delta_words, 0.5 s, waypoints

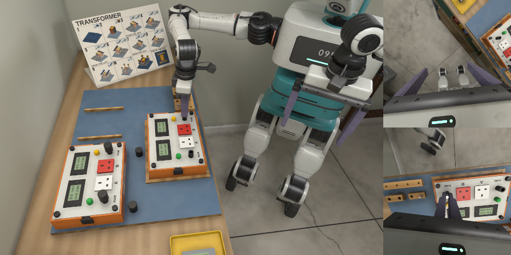R -1 665 724, 0 100 0, -12 0 -99, 8. L 327 477 464, 0 100 0, -90 0 45, 128. Base. Camera 771, 3 72 70, 100 -4 0

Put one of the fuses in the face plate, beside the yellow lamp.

R tipaway 0 open 12 L right 0 B500500500
